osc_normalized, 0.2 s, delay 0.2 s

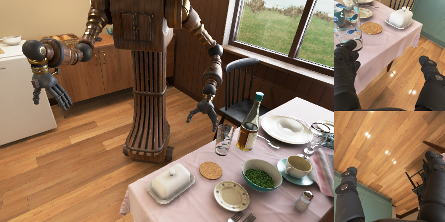R 699 -237 230, 0 0 -100, 0 100 0, 126, tips 0 -75 145, 23 74 147, 0 74 147, -23 74 147. L 511 428 80, 94 -12 -33, -9 -99 10, 120, tips 0 69 145, 23 -68 146, 0 -68 146, -23 -68 146. Camera 1393 387 715, -83 -13 -55, -17 99 2

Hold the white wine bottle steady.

[0.000, 0.000, 0.000, 0.000, 0.000, 0.000, -1.00, 0.000, 0.000, 0.000, 0.000, 0.000, 0.000, 0.000, 0.000, 0.000, 0.000, 0.000, 0.000, -0.031, 0.054, -0.001, 0.003, -0.040, 0.027, -0.90, 0.000, 0.000, 0.000, 0.000, 0.000, 0.000, 0.000, 0.000, 0.000, 0.000, 0.000, 0.000]
